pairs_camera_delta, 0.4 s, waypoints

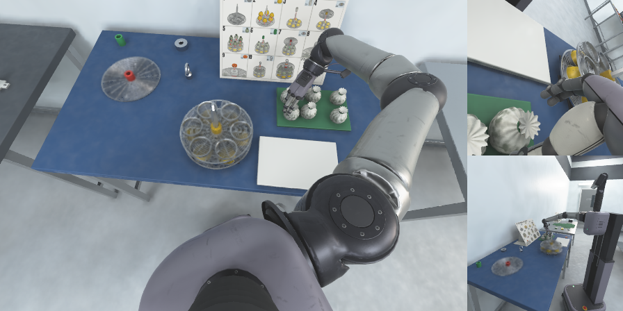R 211 -176 691, 0 39 92, -70 66 -27, 69, tips 13 -2 104, 20 80 105, 5 80 105, -8 34 55. Base. Head -24 67. Camera 645, 0 -39 -92

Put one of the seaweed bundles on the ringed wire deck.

position x=+0 y=+14 z=+36 rotation rx=+0.1 ry=+0.0 rz=+0.0 grip=-10 thumb thumb_x=+0 thumb_y=+5 thumb_z=+0 index index_x=+0 index_y=-4 index_z=+0 middle middle_x=+0 middle_y=-4 middle_z=+0 ring ring_x=+0 ring_y=+0 ring_z=+0 | base forward=+0 left=+0 turn_left=+0.0
